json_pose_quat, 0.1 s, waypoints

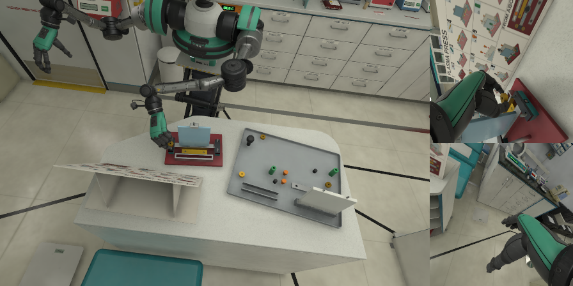R 399 -521 222, -1 0 -100, 98 -20 -1, 96, tips 15 -12 123, 21 106 124, 4 106 125, -13 107 122, -28 104 102. L 553 19 83, -2 56 -83, -100 -9 -4, 11, tips 15 -28 124, 15 -64 125, 7 -44 66, -10 -41 59, -22 -40 54. Base. Camera 1013 278 868, -55 -8 -83, -26 96 8
{"right": {"position": [0.399, -0.521, 0.222], "rotation": [0.002, -0.774, -0.633, 0.005], "gripper": 0.096, "thumb": [0.015, -0.012, 0.123], "index": [0.021, 0.106, 0.124], "middle": [0.004, 0.106, 0.125], "ring": [-0.013, 0.107, 0.122], "little": [-0.028, 0.104, 0.102]}, "left": {"position": [0.553, 0.019, 0.083], "rotation": [0.212, -0.708, 0.641, 0.206], "gripper": 0.011, "thumb": [0.015, -0.028, 0.124], "index": [0.015, -0.064, 0.125], "middle": [0.007, -0.044, 0.066], "ring": [-0.010, -0.041, 0.059], "little": [-0.022, -0.040, 0.054]}, "base": [0.000, 0.000, 0.000]}

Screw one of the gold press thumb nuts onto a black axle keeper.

{"right": {"rotation": [0.002, -0.772, -0.636, 0.008]}, "left": {"position": [0.554, 0.018, 0.078], "gripper": 0.000, "thumb": [0.015, -0.033, 0.123], "index": [0.015, -0.060, 0.124], "middle": [0.007, -0.044, 0.065], "little": [-0.021, -0.040, 0.054]}, "base": [0.000, -0.001, 0.000]}
